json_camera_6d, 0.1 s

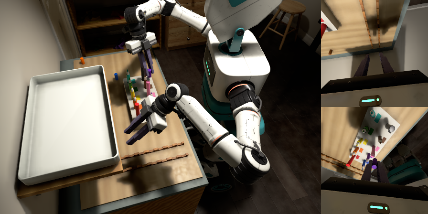R -53 -163 1061, 21 79 57, 77 -49 40, 18. L -116 110 852, -66 61 45, 26 74 -62, 39. Base. Camera 929, 0 -64 -77
{"right": {"position": [-0.053, -0.163, 1.061], "rotation": [-0.599, -0.361, 0.715, 0.773, -0.494, 0.398], "gripper": 0.018}, "left": {"position": [-0.116, 0.110, 0.852], "rotation": [0.704, 0.289, 0.648, 0.263, 0.742, -0.617], "gripper": 0.039}, "base": [0.000, 0.000, 0.000]}

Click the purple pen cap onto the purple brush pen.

{"right": {"position": [-0.048, -0.123, 1.043], "rotation": [-0.652, -0.306, 0.693, 0.720, -0.536, 0.441], "gripper": 0.000}, "left": {"position": [-0.116, 0.110, 0.852], "rotation": [0.704, 0.289, 0.648, 0.262, 0.742, -0.616], "gripper": 0.039}, "base": [0.000, 0.000, 0.000]}
